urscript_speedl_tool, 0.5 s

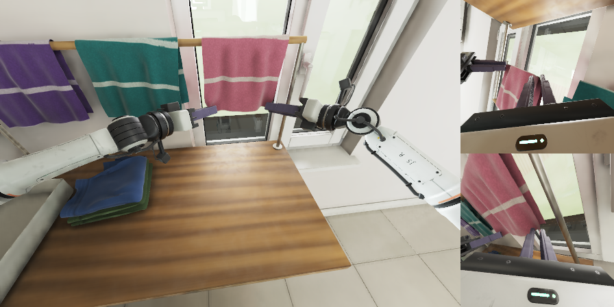R 136 275 533, -69 21 69, 66 59 47, 14. L -64 270 505, 59 21 78, -79 37 49, 18. Base. Head 0 42. Camera 467, 0 67 74, 100 0 0

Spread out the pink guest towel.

speedl(in_tool([-0.001, 0.013, -0.002, -0.01, 0.01, 0.01]), a=5) # right
rq_move(255) # right
speedl(in_tool([0.000, 0.010, 0.001, 0.00, 0.00, 0.00]), a=5) # left
rq_move(251) # left
set_base([0.000, 0.000, 0.000])
set_head([0.00, 0.00])
